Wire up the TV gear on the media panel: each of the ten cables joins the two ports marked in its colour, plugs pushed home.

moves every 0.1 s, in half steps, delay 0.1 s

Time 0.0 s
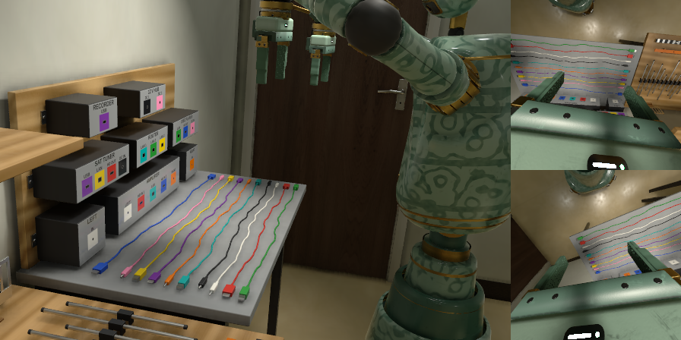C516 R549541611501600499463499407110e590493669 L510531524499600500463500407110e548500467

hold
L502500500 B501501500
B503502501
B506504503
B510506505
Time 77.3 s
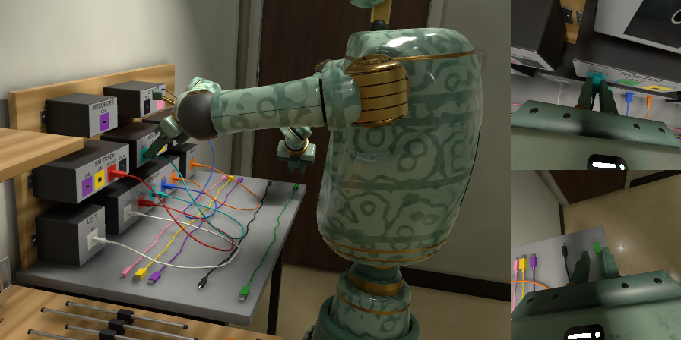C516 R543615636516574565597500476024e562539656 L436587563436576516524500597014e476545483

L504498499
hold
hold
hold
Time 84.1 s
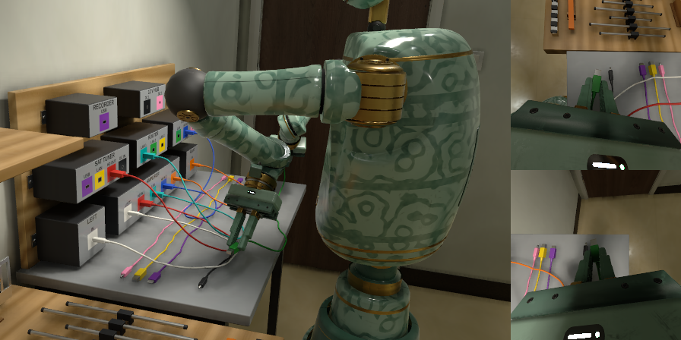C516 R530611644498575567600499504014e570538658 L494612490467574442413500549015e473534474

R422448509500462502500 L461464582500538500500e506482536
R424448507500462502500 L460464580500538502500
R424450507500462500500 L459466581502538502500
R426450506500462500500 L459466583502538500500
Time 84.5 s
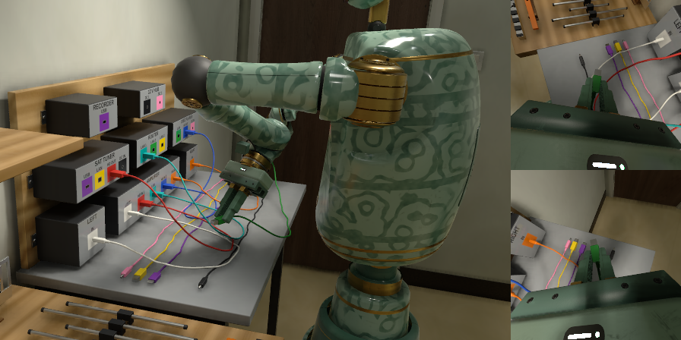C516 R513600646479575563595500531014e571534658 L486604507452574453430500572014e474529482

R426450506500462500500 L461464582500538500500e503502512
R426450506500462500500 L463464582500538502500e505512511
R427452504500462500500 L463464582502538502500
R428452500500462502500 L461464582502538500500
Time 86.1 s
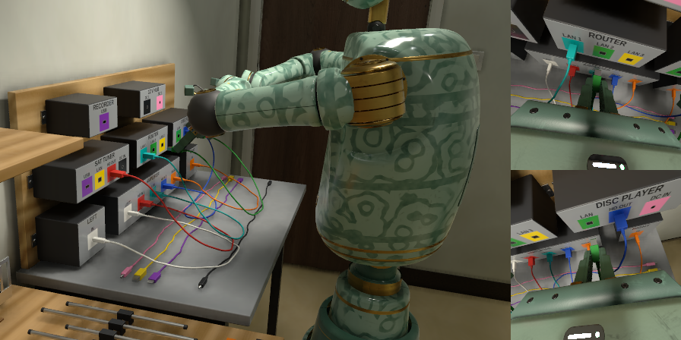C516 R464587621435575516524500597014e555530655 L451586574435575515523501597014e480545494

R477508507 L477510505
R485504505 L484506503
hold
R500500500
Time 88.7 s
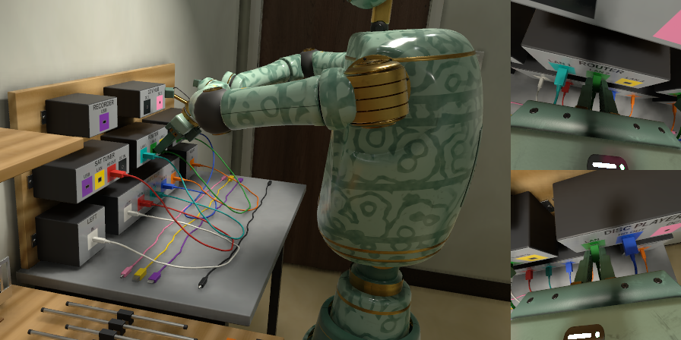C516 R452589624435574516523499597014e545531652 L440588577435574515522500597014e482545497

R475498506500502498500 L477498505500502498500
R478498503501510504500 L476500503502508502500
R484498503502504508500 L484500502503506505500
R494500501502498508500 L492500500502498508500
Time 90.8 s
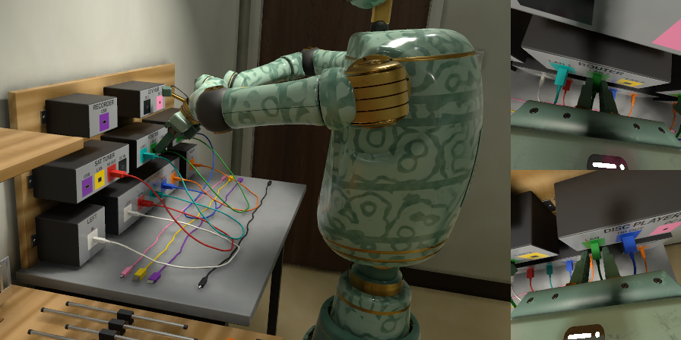C516 R453588623435574516523499597024e546530652 L440588577438577515523500597014e483545499

L490500502502498510500
L498500500502496508500
L502500500
hold
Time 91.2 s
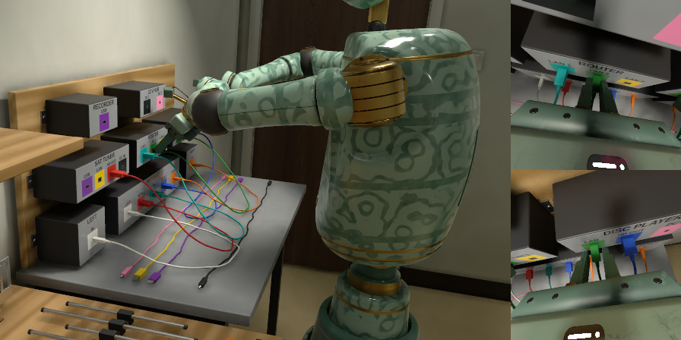C516 R452589624436575516523499597024e546530652 L440588577435575515522500597014e482545497

L502498500500500502500
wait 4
R502498498
hold
R503498497
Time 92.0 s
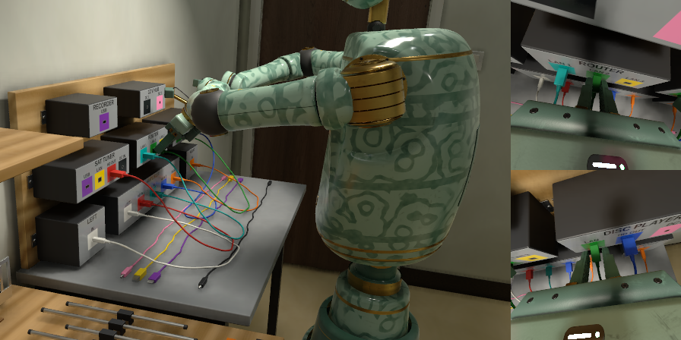C516 R452589624436575516523499597024e546530652 L440588577434574515523500597014e482546497

hold
hold
L494498499
L484498502500500502500
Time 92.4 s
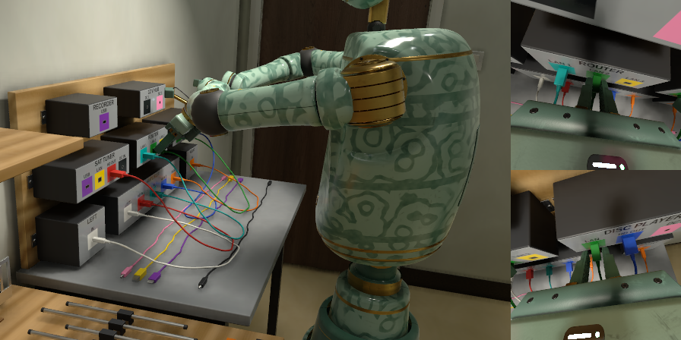C516 R452589624436575516523499597024e546530652 L440588577434574515523500597014e482546497

L476500503502500508500
L469500507503498512500
L467500507501494504500
R493504504500500500500 L467498507499492494500
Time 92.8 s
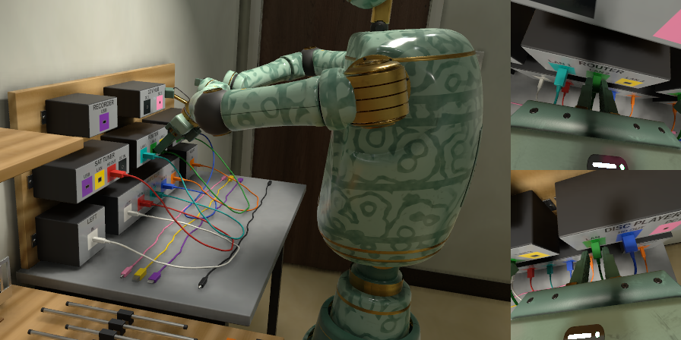C516 R453588623435574516523499597024e546530652 L440588577434574515523500597014e483546498

R493506504 L466498505502502498500
L468498503503512503500
L478500503504508509500
R495504503 L490500500503498512500
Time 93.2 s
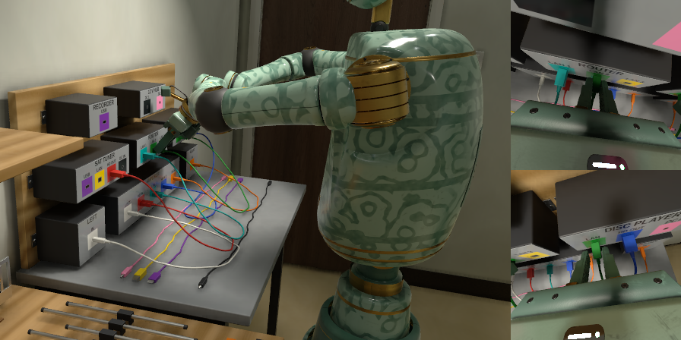C516 R453588623435574516523499597024e546530652 L439588577439578515524500597014e482545498

L498500500502496510500
L502500500
L502500500
L502498500
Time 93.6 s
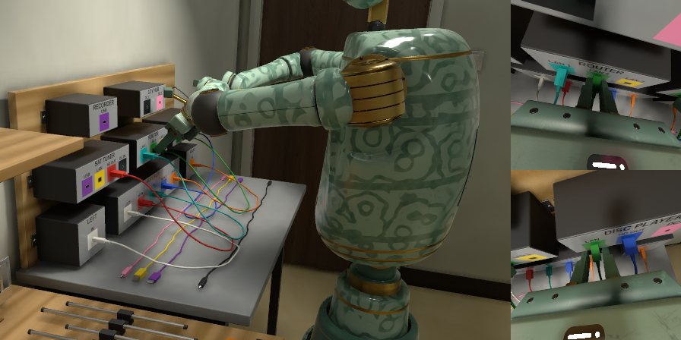C516 R452589624435575516523499597024e546530652 L439588577435574515523500597014e482546497

hold
hold
L504498499500500500510
hold
hold
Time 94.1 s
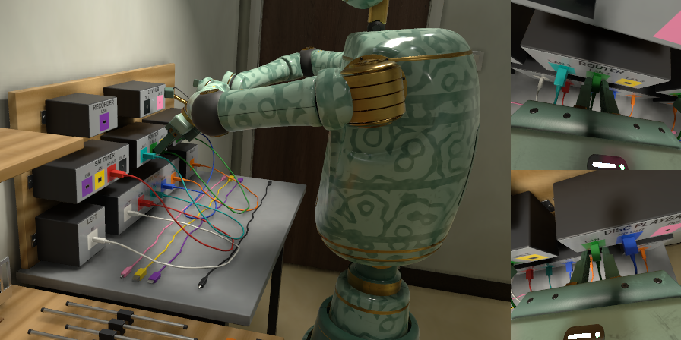C516 R452589624435575516523499597024e546530652 L440588578435574515523500597024e482546497

L500500498
R510488498 L509490496
R527468494 L527470494
R546452496500506500500 L540452479500494500500e488478484
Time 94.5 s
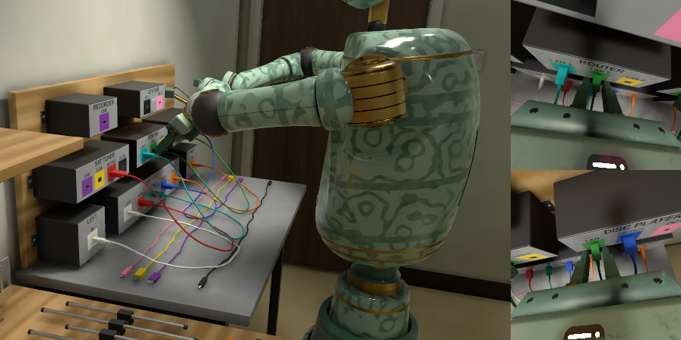C516 R453588623435575516523499597024e547529652 L440587577435574515523500597024e482546496

R562446503500514500500 L547446453500486500500
R562458513500524500500 L535456429500476500500
R551482526500534500500 L515480413500466500500
R540502534500538500497 L501498403500460500500
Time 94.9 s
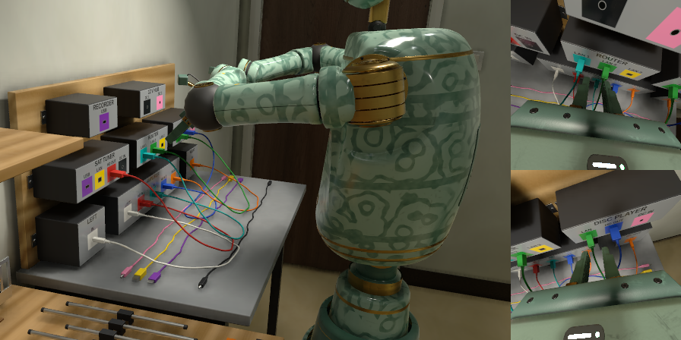C516 R465578624437574522533500595024e555526655 L449577568433574510514499599024e478542491

R537508537502540500500 L496506400498460498500
R539508536502540500500 L496504398498460498500
R539506536500540500500 L498504398498458498500
R536510535500540500500 L498504398498458500497
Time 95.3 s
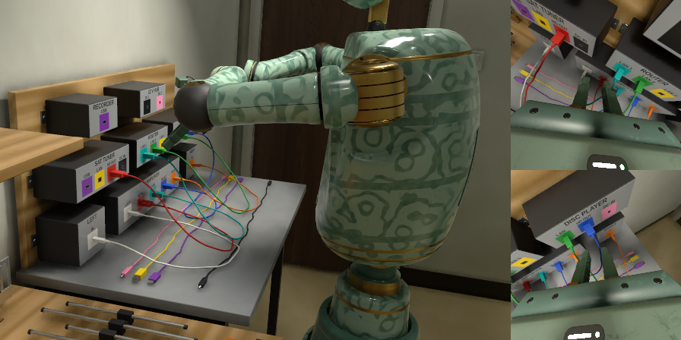C516 R473579631446574539558499581021e556526656 L449578547433574491486499599024e475540481

R534514535500540500500 L498506398498458500500
R532518534500540500500 L498506398500458498500
R530520534500540500500 L498504400500460498500
R528524533502538500500 L500504400498460498500
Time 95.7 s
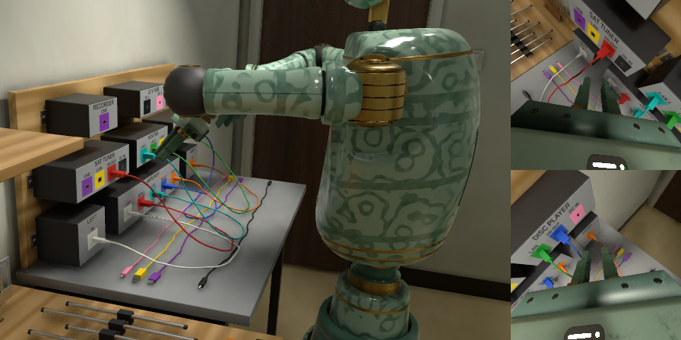C516 R481582639459574553579500561021e556527656 L448579526439574472457499591021e472531470

R526526533502538500500 L500504400498458498500
R525528531500540500500 L501506402500458498500e502472452
R525530529500540500500e482500494 L504514407500458500500e503484450
R525530529500538500500e482500494 L508528416498460500500
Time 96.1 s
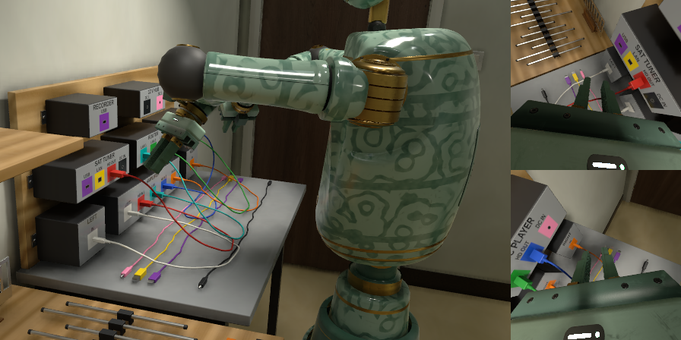C516 R486588646476574563593500536021e553528655 L448580505450574456433499575021e472523459

R525530529500538500500 L511544428498460498500
R523536528500538500500 L511564446500460498500
R515544519500538500500 L509578465500460500500
R503560503500538500500 L506590489500462500500
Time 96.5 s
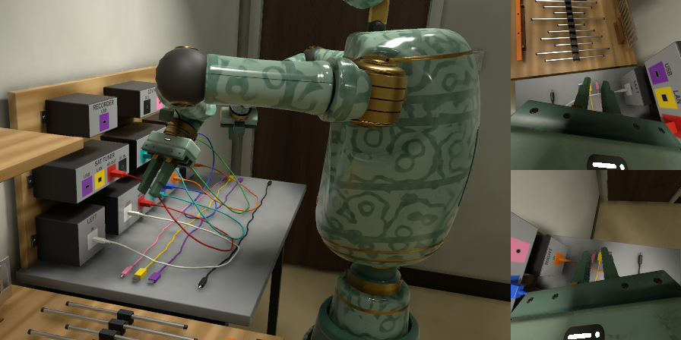C516 R492595652495574567600500507021e549529653 L449590490465574443414500552021e472525454

R489578486500536500500 L499594515500466500500
R481576478500528502500 L494584528500472500500e506570554
R483560479500520502500 L494564528500480500500
R491536486498512500500 L498538519500490502500
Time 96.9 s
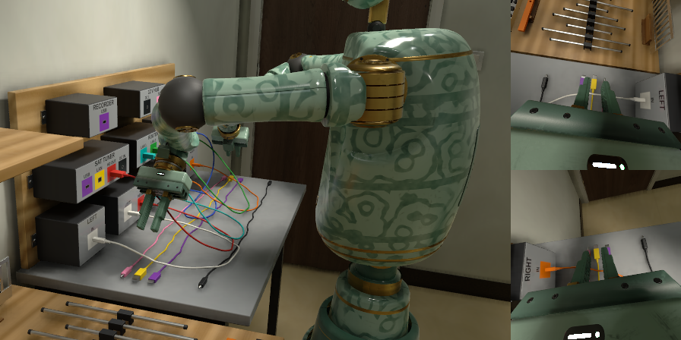C516 R490610651513574566598500481021e537535647 L449609491482574435404500528021e472538463

R496516493498504500500 L500514508502496502500
hold
hold
hold
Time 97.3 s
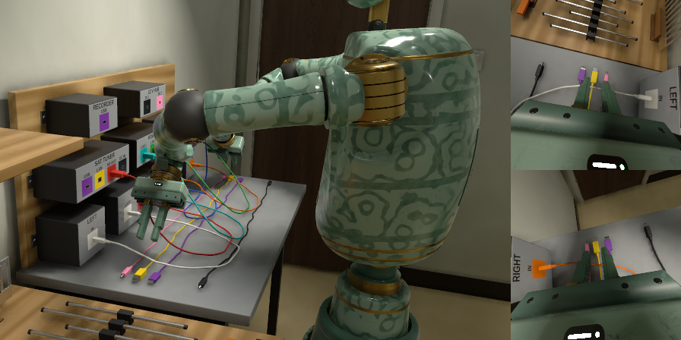C516 R488615649516574565597500476021e533538644 L448614494485574435403500523021e473543466

hold
hold
R500498500
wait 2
R501524504 L497508478500502500500
R501548506 L495520458500504500500
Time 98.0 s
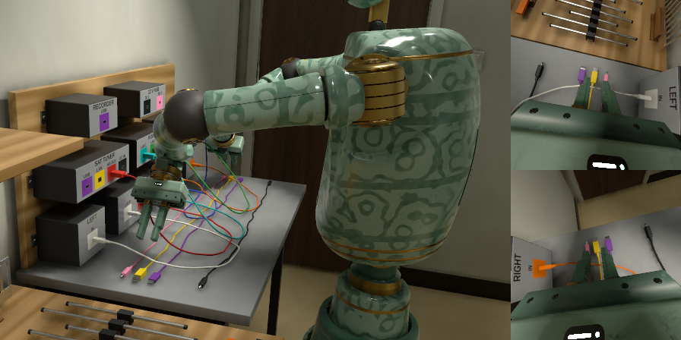C516 R488615649516574565597500476021e533538644 L448614494485574435403500523021e473542466

R501558506 L496542464500504500500
R501552506500498500500 L496556482
R504544507 L498552492
R502534508 L501540496
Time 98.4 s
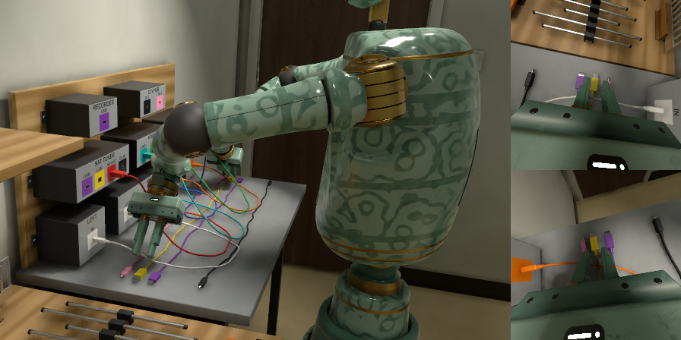C516 R488626650516574565597500477021e532545642 L447622487483574435403500525021e475548461

R493518504 L501532494
R486506503 L499526494
R495500507 L499516496
R510500510
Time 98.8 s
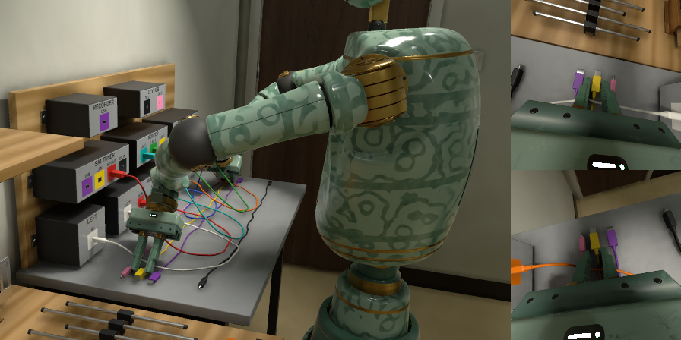C516 R487631652516574565597500477021e531548640 L447630486483574435403500525021e477554462

R514500515 L502502500
R509500521
R505502521
R504504518
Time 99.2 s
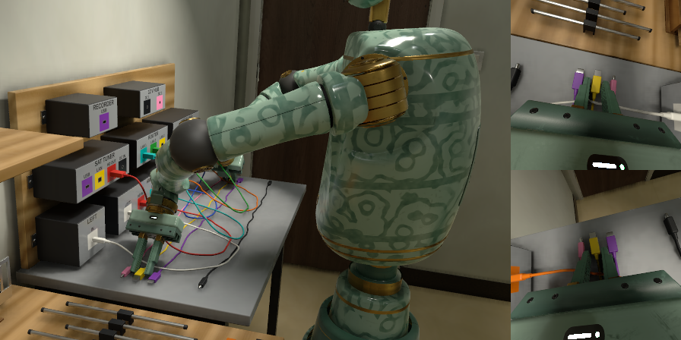C516 R489631655515574565597500477021e533547642 L447630486483574435403500525021e477554462

R503504512
hold
hold
R503504505500500500479 L502502500500500498479
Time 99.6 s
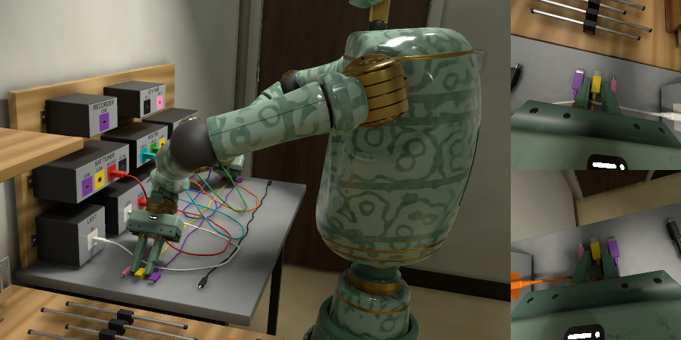C516 R489631657515575565597500477021e534547642 L447630486483574435403499525021e477554462

hold
hold
hold
hold
hold
